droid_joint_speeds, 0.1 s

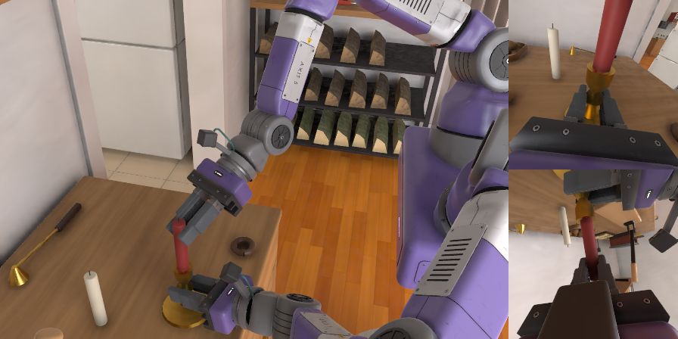R joints -20 62 6 105 149 31 -12, 495 210 183, 45 76 -47, -86 51 0, 19. L joints -108 -84 -144 114 126 47 -54, 502 212 50, 95 -25 -21, -26 -97 0, 26. Torso joints 360. Camera 245 767 726, 19 -80 -57, -97 -24 2

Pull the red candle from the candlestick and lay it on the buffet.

[-0.02, -0.08, 0.01, 0.04, 0.01, -0.04, 0.02, 1.00, 0.00, 0.00, 0.00, 0.01, 0.00, 0.00, 0.00, 1.00, 0.000]
